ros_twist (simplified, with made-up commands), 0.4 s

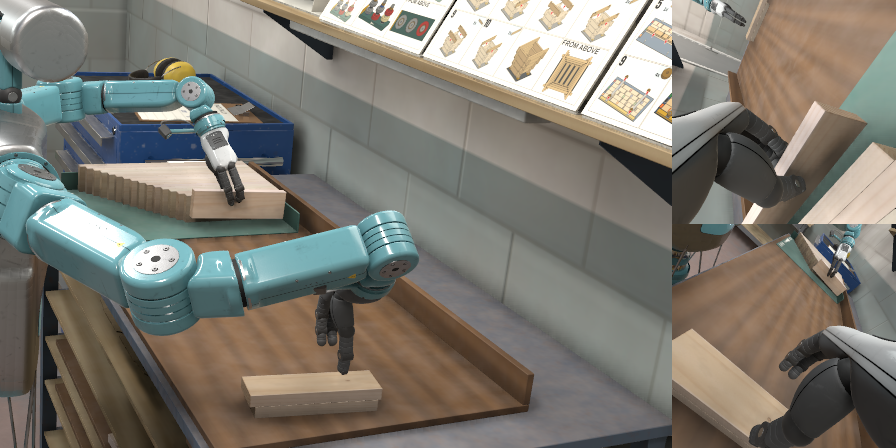R 478 -490 92, 0 2 -100, 13 99 2, 69, tips 15 5 124, 21 88 126, 4 88 125. L 585 250 83, 34 0 -94, -1 100 0, 12, tips 15 -31 124, 21 -57 125, 4 -58 125. Base. Camera -123 -1660 696, 42 85 -31, 90 -42 10

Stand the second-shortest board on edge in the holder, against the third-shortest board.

right_twist: {linear: {x: -0.003, y: -0.011, z: -0.003}, angular: {x: -0.03, y: -0.01, z: 0.00}}
right_gripper: {position: 0.068}
right_thumb: {thumb_x: 0.000, thumb_y: 0.000, thumb_z: 0.000}
right_index: {index_x: 0.000, index_y: 0.000, index_z: 0.000}
right_middle: {middle_x: 0.000, middle_y: 0.000, middle_z: 0.000}
left_twist: {linear: {x: 0.000, y: 0.000, z: 0.000}, angular: {x: 0.00, y: 0.00, z: 0.00}}
left_gripper: {position: 0.000}
left_thumb: {thumb_x: 0.000, thumb_y: 0.000, thumb_z: 0.000}
left_index: {index_x: 0.000, index_y: 0.000, index_z: 0.000}
left_middle: {middle_x: 0.000, middle_y: 0.000, middle_z: 0.000}
cmd_vel: {linear: {x: 0.000, y: 0.000}, angular: {z: 0.000}}
